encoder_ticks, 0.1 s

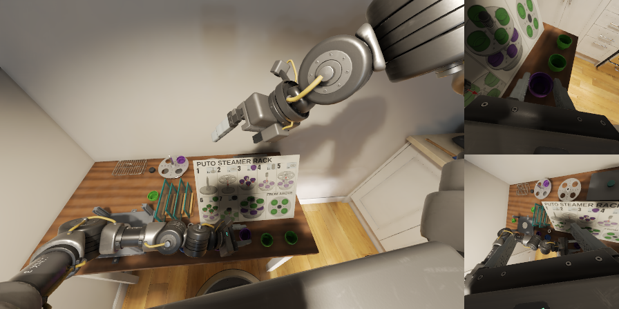R joints 123 34 -76 144 -68 6 22, 394 -79 1301, 39 50 -77, 27 -87 -42, 110. L joints 45 22 -103 112 -8 -31 -133, 302 -98 873, 10 -81 -57, -99 -12 0, 46. Torso joints 840. Base. Camera 128 -14 1536, 67 -12 -73, -18 -98 0
3452,2439,1182,3684,1277,2116,2300,110,2558,2293,876,3327,1958,1701,540,46,840,0,0,2048

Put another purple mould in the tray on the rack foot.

3452,2438,1181,3683,1277,2116,2300,110,2599,2332,899,3387,1927,1674,600,45,840,0,0,2048
